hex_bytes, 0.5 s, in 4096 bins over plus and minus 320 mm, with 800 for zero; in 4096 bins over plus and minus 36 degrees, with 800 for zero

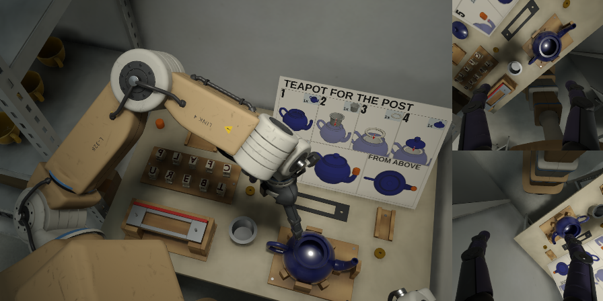R 214 829 82, 0 100 0, -56 0 83, 126, tips 0 -74 146, 0 74 147. L 64 852 345, 0 100 0, 56 0 -83, 126, tips 0 75 146, 0 -74 147. Base. Camera 1954, -4 87 49, 100 4 0

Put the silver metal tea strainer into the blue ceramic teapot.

8027FE8008008008000008008008008008008007B477699C7E89A5A452F98007A1803800869803800800803
